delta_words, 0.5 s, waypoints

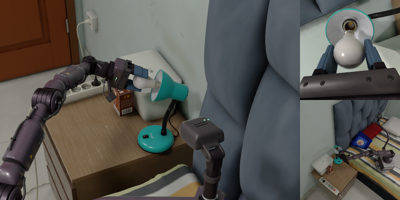R -14 1015 1333, 94 33 2, -33 94 12, 55. Camera 1260, 1 64 77, 100 -2 0

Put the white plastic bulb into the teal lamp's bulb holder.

R right 31 down 11 near 1 tipnear 1 tipleft 1 close 4
